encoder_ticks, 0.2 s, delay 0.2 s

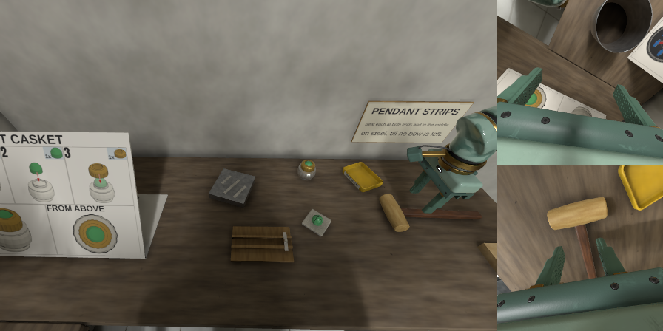R joints 113 94 -117 105 -122 92 -90, 364 -526 88, 1 0 -100, 96 -28 1, 50. L joints 20 115 -16 137 128 -82 65, 314 381 203, 1 0 -100, -5 100 0, 110. Torso joints 295. Base. Head -15 45. Camera 162 -21 533, 68 -18 -71, -26 -97 0
3329,3120,718,3246,661,3093,1030,50,2279,3359,1869,3606,3510,1110,2786,110,295,0,0,2048,1877,2561

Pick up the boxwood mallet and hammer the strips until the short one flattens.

3396,3148,625,3105,696,3050,883,50,2281,3360,1868,3606,3512,1110,2785,110,294,0,0,2048,1877,2561
